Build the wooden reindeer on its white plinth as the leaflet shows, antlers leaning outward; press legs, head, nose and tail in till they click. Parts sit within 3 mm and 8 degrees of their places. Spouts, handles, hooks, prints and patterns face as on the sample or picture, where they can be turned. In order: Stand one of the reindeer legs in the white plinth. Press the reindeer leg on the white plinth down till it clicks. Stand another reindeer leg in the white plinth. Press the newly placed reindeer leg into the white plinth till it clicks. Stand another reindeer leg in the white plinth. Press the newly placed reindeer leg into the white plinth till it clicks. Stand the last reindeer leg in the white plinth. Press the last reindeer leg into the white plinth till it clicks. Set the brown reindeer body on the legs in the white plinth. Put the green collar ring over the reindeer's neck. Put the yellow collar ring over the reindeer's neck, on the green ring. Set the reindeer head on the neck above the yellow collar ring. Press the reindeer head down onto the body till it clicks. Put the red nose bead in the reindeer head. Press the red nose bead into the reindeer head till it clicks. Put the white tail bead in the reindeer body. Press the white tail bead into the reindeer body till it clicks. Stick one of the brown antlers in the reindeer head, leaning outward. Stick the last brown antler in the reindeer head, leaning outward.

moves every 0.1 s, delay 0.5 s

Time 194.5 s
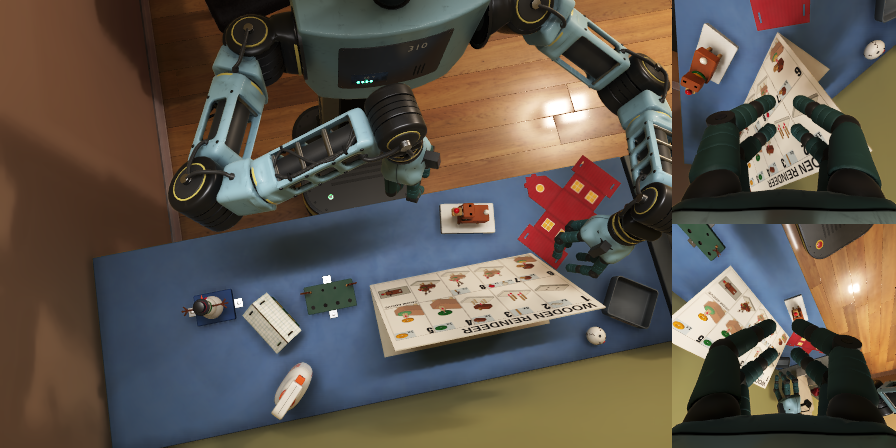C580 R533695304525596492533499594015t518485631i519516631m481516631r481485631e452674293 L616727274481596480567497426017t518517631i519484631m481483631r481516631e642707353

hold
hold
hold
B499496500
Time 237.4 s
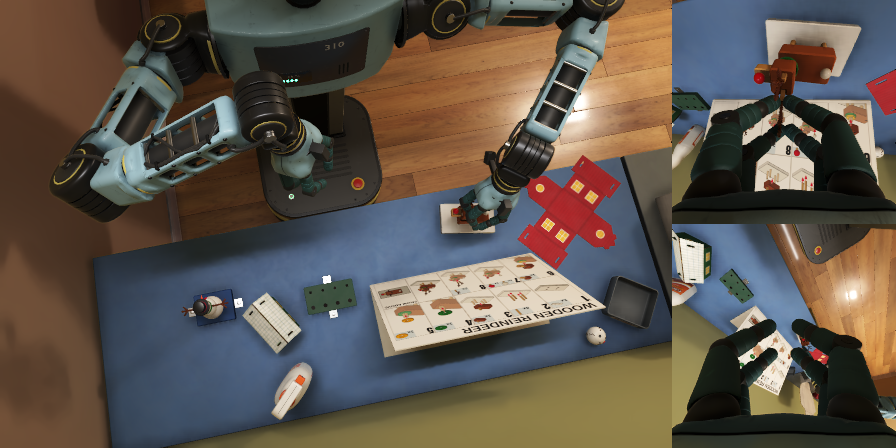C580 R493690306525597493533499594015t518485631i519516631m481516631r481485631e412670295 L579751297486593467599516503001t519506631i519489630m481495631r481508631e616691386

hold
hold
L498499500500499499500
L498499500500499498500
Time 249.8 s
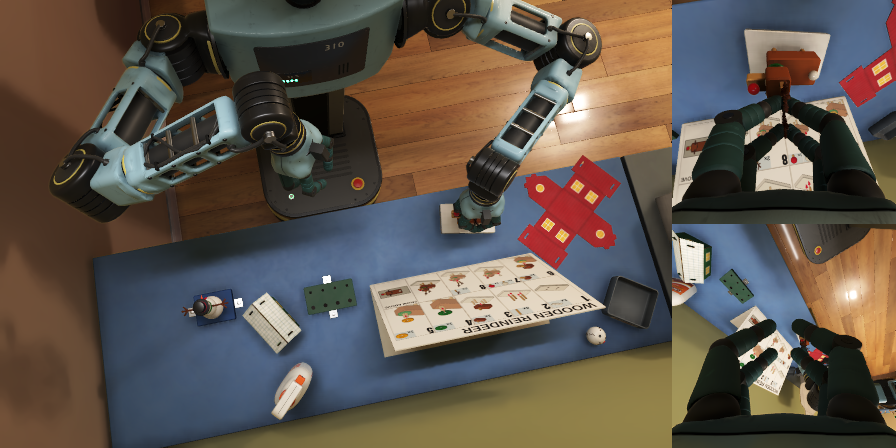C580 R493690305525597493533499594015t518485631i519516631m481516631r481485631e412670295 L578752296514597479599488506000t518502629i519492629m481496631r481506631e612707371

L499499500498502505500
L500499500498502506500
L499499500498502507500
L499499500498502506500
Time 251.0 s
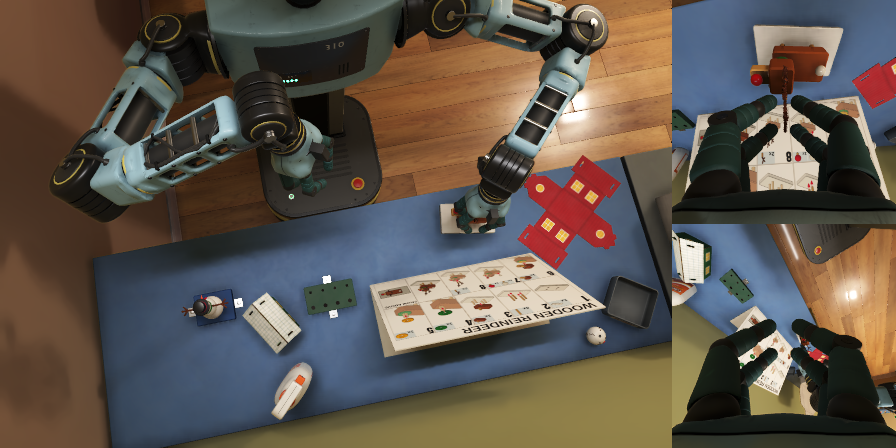C580 R493690305525597493533499594015t518485631i519516631m481516631r481485631e412670295 L578752296501597476600500503013t518515631i519485631m481485631r481515631e614703376

hold
L499501501
L499502501500501500500
L500502502501502500500
L500502502501502500500
L500501502501502500500
L499501501
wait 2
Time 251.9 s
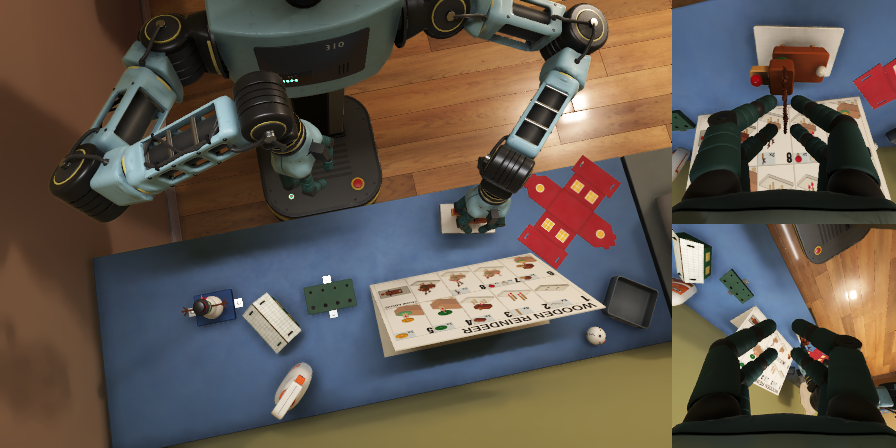C580 R493690305525597493533499594015t518485631i519516631m481516631r481485631e412670295 L578753296501597476600500502013t518515631i519485631m481485631r481515631e614703376

L499499501
hold
hold
hold
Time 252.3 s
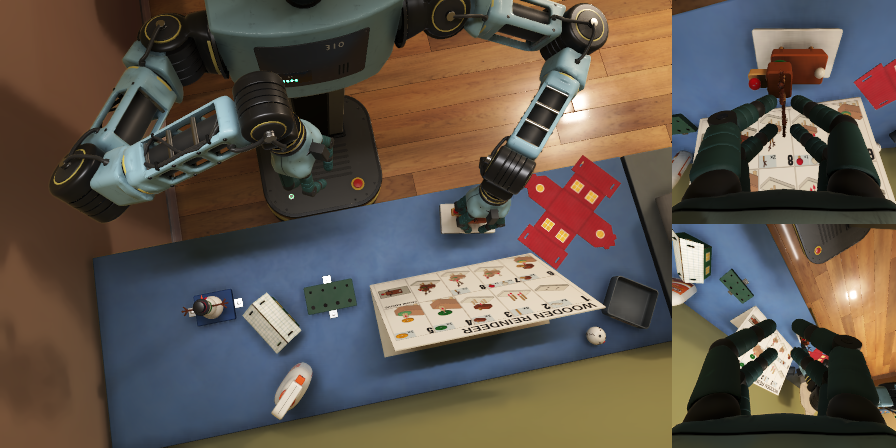C580 R493690305525597493533499594015t518485631i519516631m481516631r481485631e412670295 L578753296500597477600500500013t518515631i519485631m481485631r481515631e614703376

Lt500496500i500505500m500505500r500496500
L499500501
Lt500496500i500505500m500505500r500495500
Lt500496500i500505500m500505500r500495500
Lt500496500i500505500m500505500r500495500
Lt500496500i500503500m500505500r500495500
Lt500501500i500500499m500504500r500495500
Lt500495498i500509496m500507497r500493497
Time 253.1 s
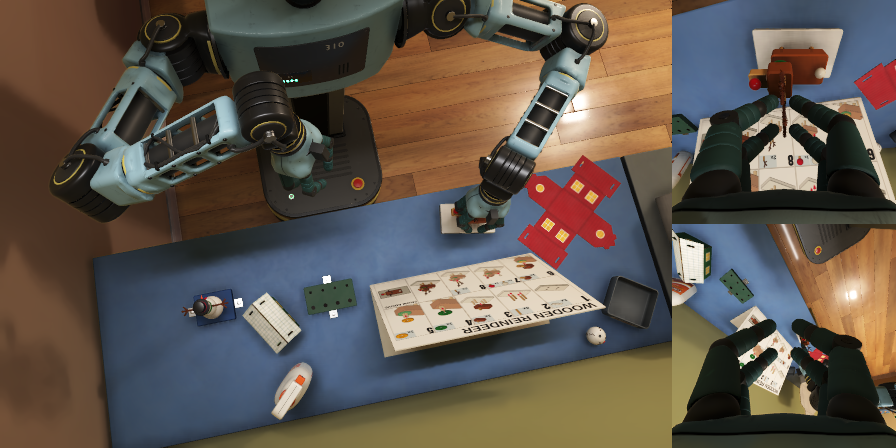C580 R493690305525597493533499594015t518485631i519516631m481516631r481485631e412670295 L578753296500597477600500500008t518512631i519488631m481488631r481513631e614703376

Lt500486493i500522488m500520488r500481489
Lt500478487i500533479m500530478r500471479
L499501501t500477486i500534477m500532476r500469477
L499502501
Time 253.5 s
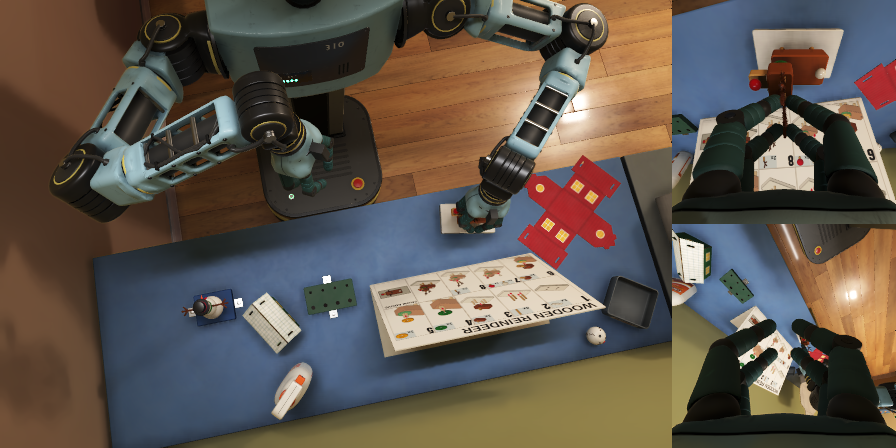C580 R493690305525597493533499594015t518485631i519516631m481516631r481485631e412670295 L578753296500597477600500500002t518509631i519491632m481493631r481507631e614703376

L499504501m500531477
L499506501
L499507501
L500508501
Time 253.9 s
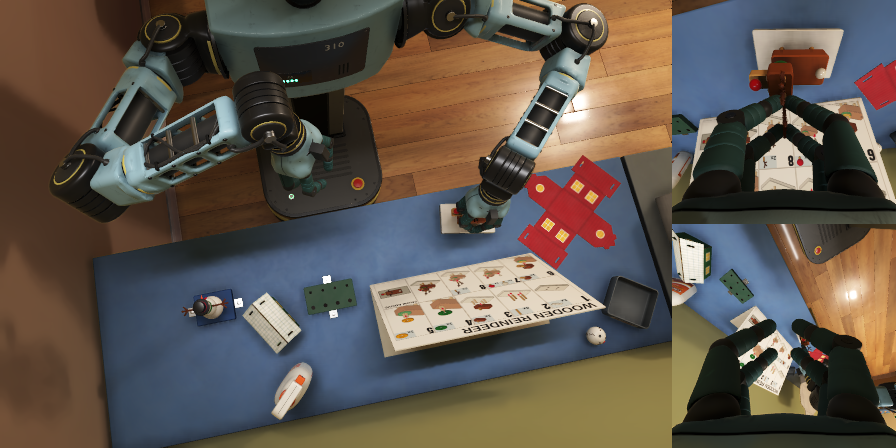C580 R493690305525597493533499594015t518485631i519516631m481516631r481485631e412670295 L578754296500597477600500500000t518507630i519493631m481495630r481505630e614703376

L500507501
L500505501
L500504502
L500502502
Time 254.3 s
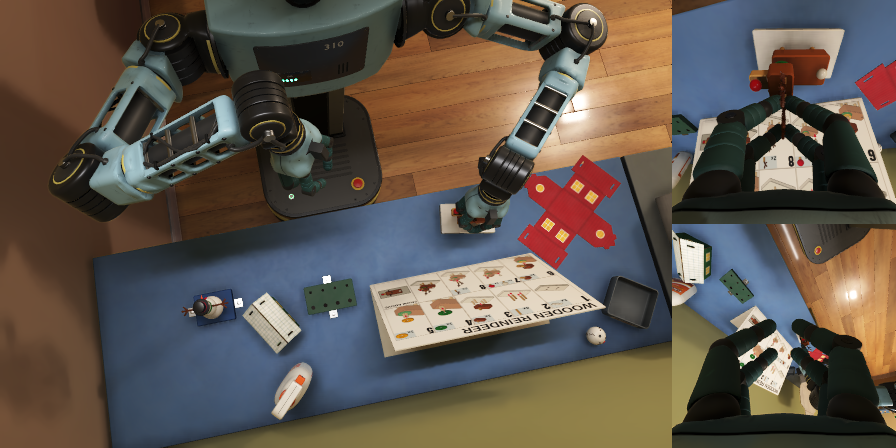C580 R492690306525597493533499594015t518485631i519516631m481516631r481485631e412670295 L578754296500597477600500500000t518507630i519493631m481495630r481505630e614704376

hold
hold
hold
hold
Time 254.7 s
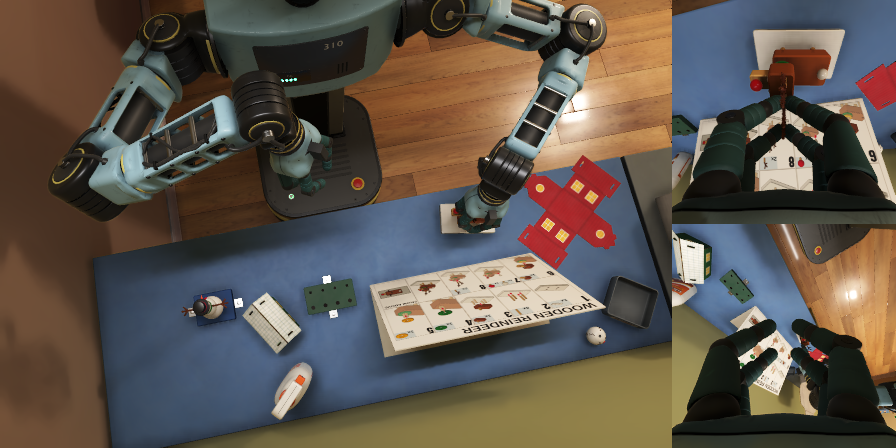C580 R492691305525597493533499594015t518485631i519516631m481516631r481485631e412671295 L577754296500597478600500500000t518507630i519493630m481495630r481505630e614704376

hold
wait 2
L499501501t500488494i500518490m500517490r500483490
Lt500499500i500499500m500501500r500501500
Lt500502500i500498500m500498500r500502500
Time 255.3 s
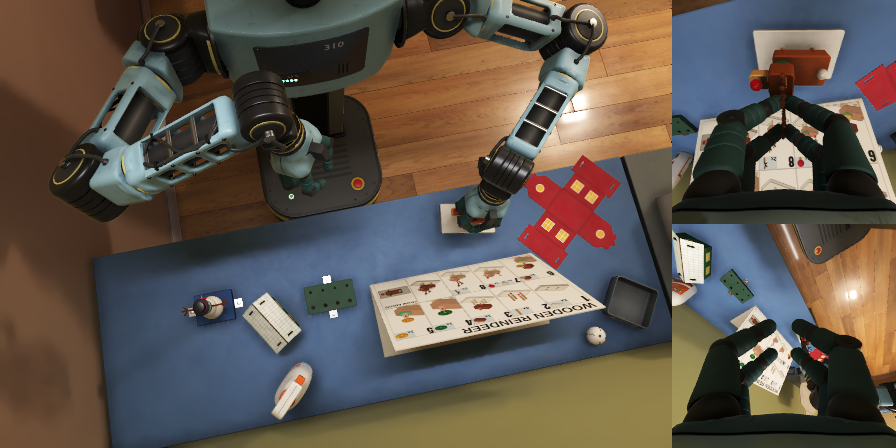C580 R492690305525597493533499594015t518485631i519516631m481516631r481485631e412670295 L578754296500597477600500500000t518507630i519493630m481495630r481505630e614704376

Lt500504500i500496500m500496500r500504500
hold
L499500501
L499499501t500499500
L499498501t500499500i500497501
L499496500
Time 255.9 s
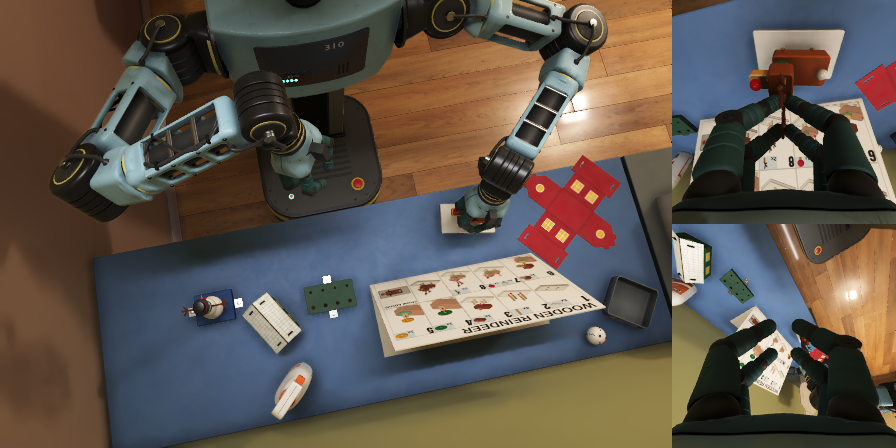C580 R493690306525597493533499594015t518485631i519516631m481516631r481485631e412670295 L578754296500597477600500500002t518509630i519491631m481493631r481508631e614704376

L499495500
L499494500499500500500i500501500
Li500501500
L499497500
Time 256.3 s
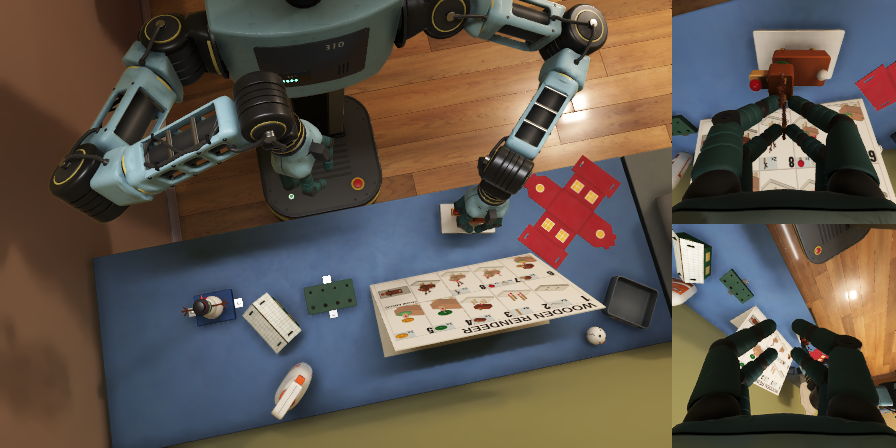C580 R493690305525597493533499594015t518485631i519516631m481516631r481485631e412670295 L577754296500597477600500500005t518511630i519490630m481491630r481510630e614704376

Lt500501500i500499500m500497500r500502500
Lt500502500
hold
Lt500501501r500502501
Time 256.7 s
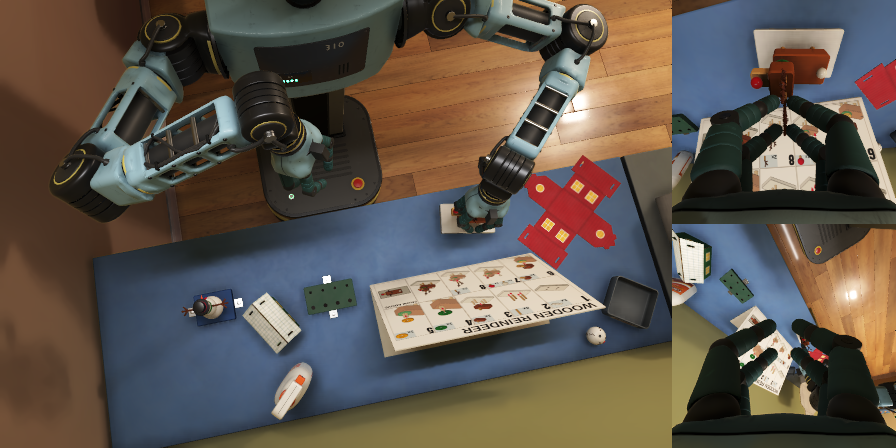C580 R493690305525597493533499594015t518485631i519516631m481516631r481485631e412670295 L577753296500597477600500500006t518511630i519488631m481491630r481510630e614704376

Lt500501501m500499501
hold
hold
L500500501t500495500i500504501m500505500r500495500
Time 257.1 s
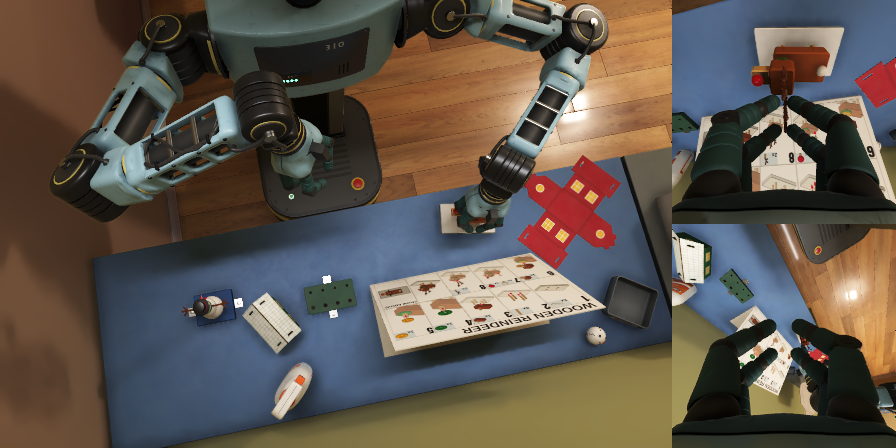C580 R493690305525597493533499594015t518485631i519516631m481516631r481485631e412670295 L577752296500597477600500500008t518512630i519488631m481488630r481511630e614703376

hold
L500500502500500499500t500495500m500506500r500494500
Lt500495500i500505500m500505500r500495500
L500500501t500496498i500507497m500506497r500494497
Lt500487493i500520489m500518489r500481489
Lt500480487i500531478m500529479r500471479
L499501501t500479486i500533476m500531477r500469477
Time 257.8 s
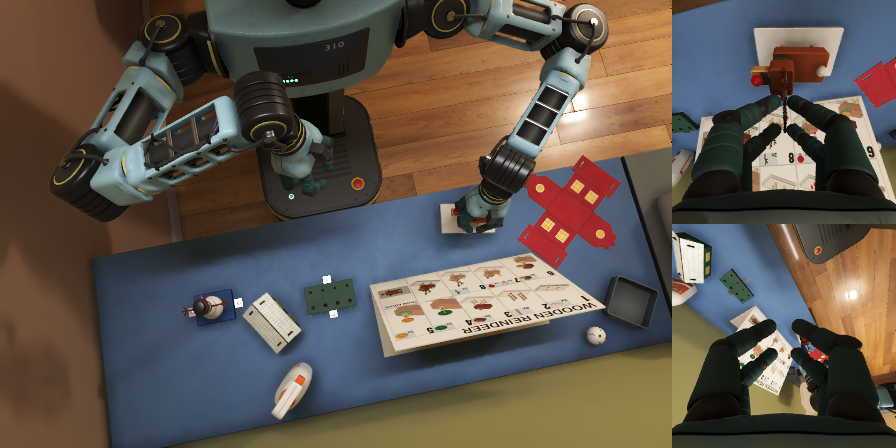C580 R493690305525597493533499594015t518485631i519516631m481516631r481485631e412670295 L578752296500597477600500500004t518510631i519490631m481490631r481510631e614703376

L499503501t500479487i500533477
L499505501
Lr500470478
Lt501480488
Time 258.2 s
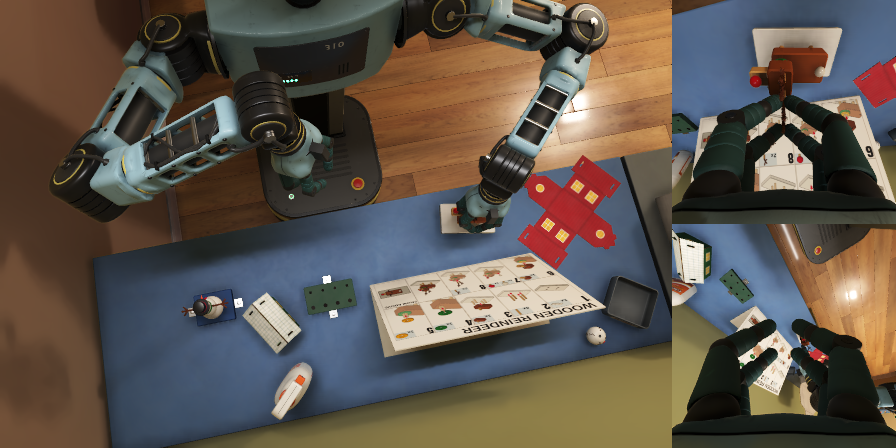C580 R493690305525597493533499594015t518485631i519516631m481516631r481485631e412670295 L578752296501597477600499500000t518506630i519492631m481495630r481505630e614703376

L499501501
L499500502
hold
hold
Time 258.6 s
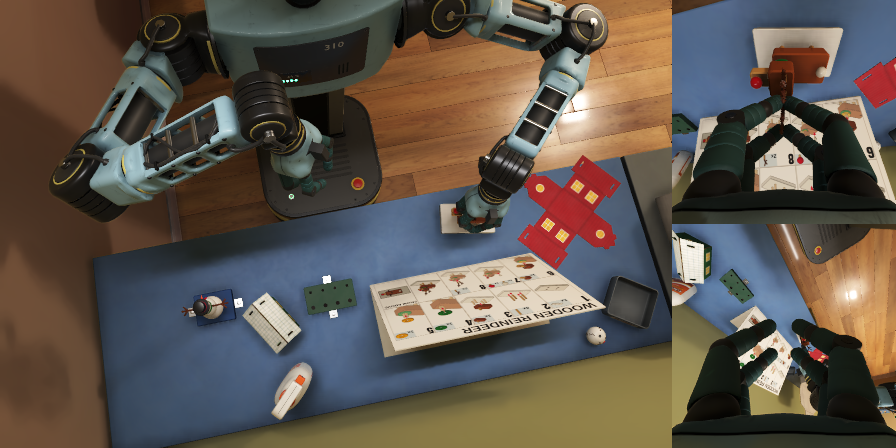C580 R492690306525597493533499594015t518485631i519516631m481516631r481485631e412670295 L578753296501597477600499500000t518506629i519493631m481495630r481505630e614703376

hold
hold
hold
hold
hold
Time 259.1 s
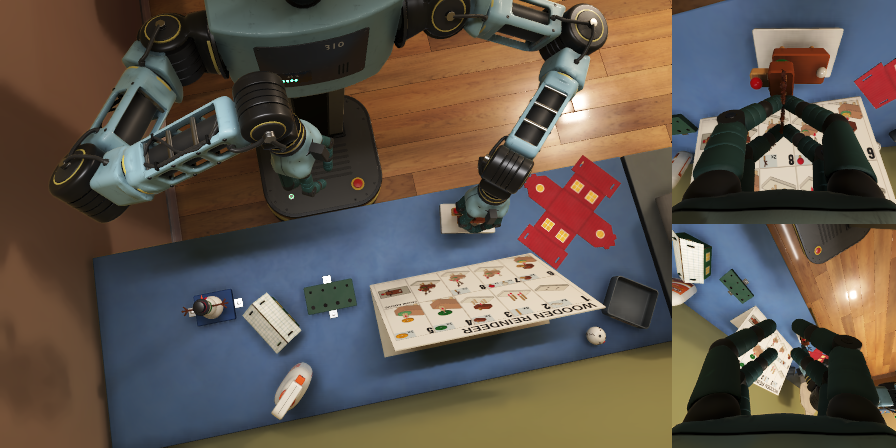C580 R493690305525597493533499594015t518485631i519516631m481516631r481485631e412671295 L578753296501597477600499500000t519506629i519493631m481495630r481505630e614703376

L499500501t500490495i500518490m500517491r500483491
L499499501t500501500i500501500m500499500r500499500
Lt500502500i500498500m500498500r500502500
Lt500504500i500496500m500496500r500504500
L499498501t500507500i500492500m500493500r500508500
L499496501t500509501i500491500m500493501r500508501
L499491501t500506501i500494500m500493501
L499486501i500498500r500504500
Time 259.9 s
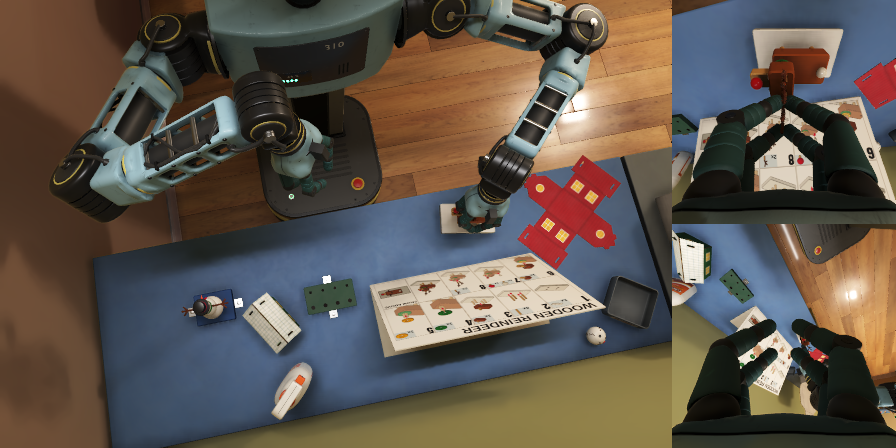C580 R493690305525597493533499594015t518485631i519516631m481516631r481485631e412670295 L578753296501597477600499500000t519508630i519492631m481493630r481506631e614703376

L499479500
L498473500r500502500
L493468497
L486465493
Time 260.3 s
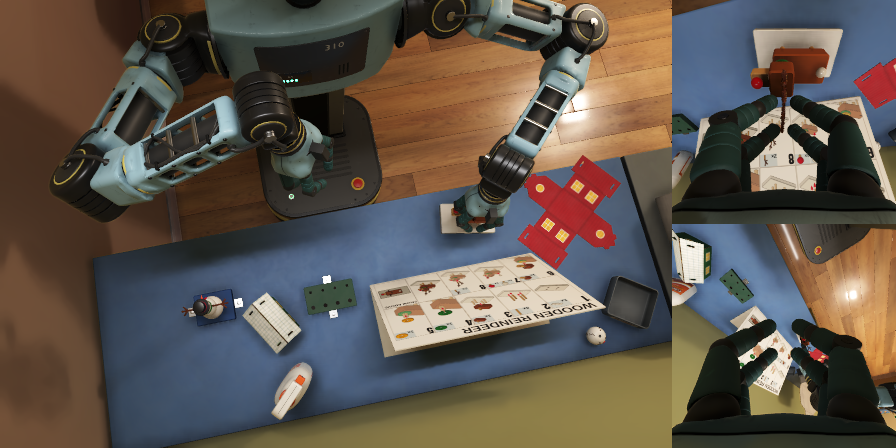C580 R493690305525597493533499594015t518485631i519516631m481516631r481485631e412670295 L577752296500597477600500500016t519516631i519484631m481486631r481514631e614703376

L476465488
L469466484
L465470482e483510451
L466474482e484498454
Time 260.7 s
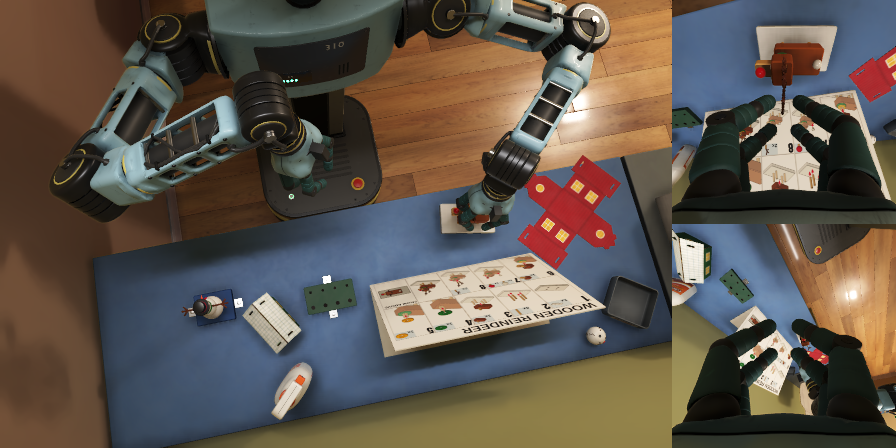C580 R493690305525597493533499594015t518485631i519516631m481516631r481485631e412670295 L577745296501597477600499500017t519516631i519484631m481484631r481516631e614702375

L472480486e488492465
L481486491e492491477
L489492496e496494488
hold
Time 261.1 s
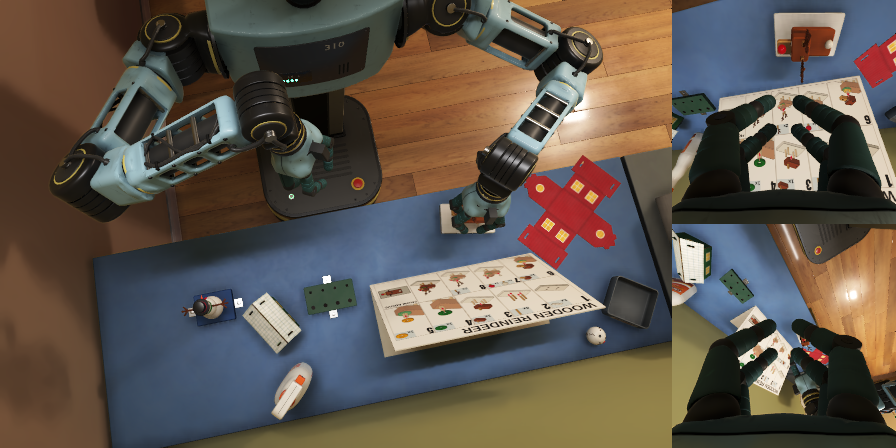C580 R493690305525597493533499594015t518485631i519516631m481516631r481485631e412670295 L568732291500597477600500500016t519516631i519484631m481484631r481516631e610707361

hold
L500500501500500500500
hold
hold
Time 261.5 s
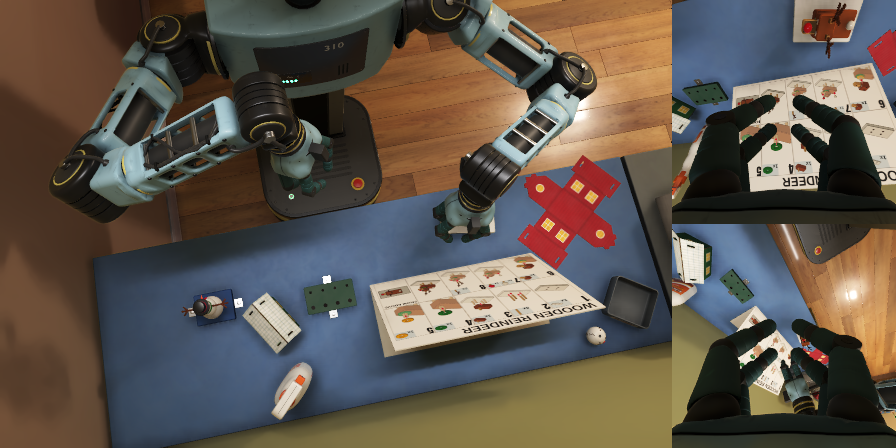C580 R492690305525597493533499594015t518485631i519516631m481516631r481485631e412670295 L561727287501597477600499500016t519516631i519484631m481484631r481516631e607705352

hold
L499499501
hold
hold
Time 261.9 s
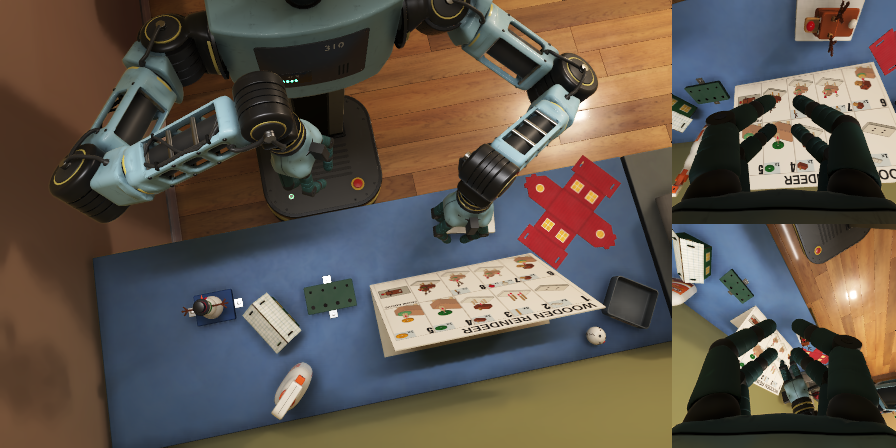C580 R493690305525597493533499594015t518485631i519516631m481516631r481485631e412671296 L560726287501597477600499500016t519516631i519484631m481484631r481516631e607704351

hold
hold
hold
hold
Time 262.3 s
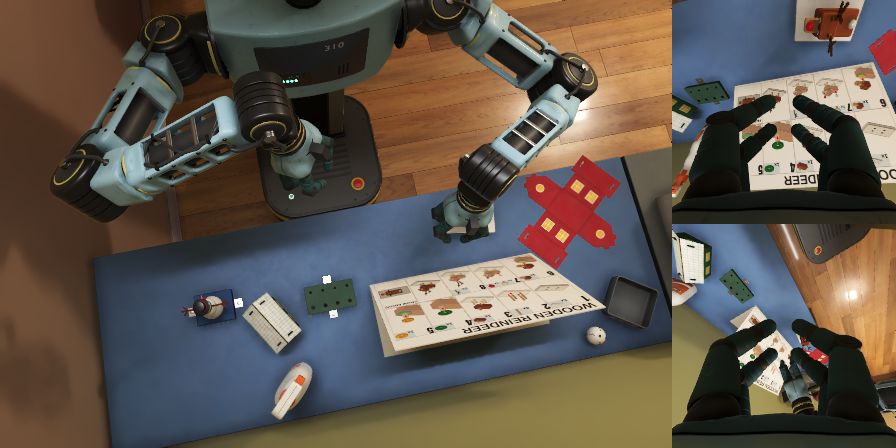C580 R493690305525597493533499594015t518485631i519516631m481516631r481485631e412671296 L560726287501597477600499500016t519516631i519484631m481484631r481516631e607704351

done
